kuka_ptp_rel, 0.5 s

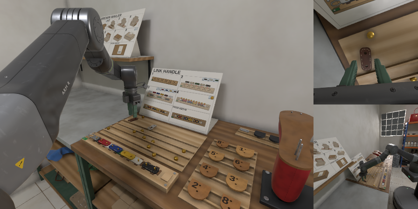R joints -9 71 37 0 71 50, 780 49 42, 0 0 -100, -66 -75 0, 36. Torso joints 461. Base. Camera 42 -203 381, 93 15 -35, 15 -99 -1

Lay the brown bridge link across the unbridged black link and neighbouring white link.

PTP_REL {A1 0.02, A2 1.41, A3 0.36, A4 0.00, A5 -1.78, A6 -0.02}
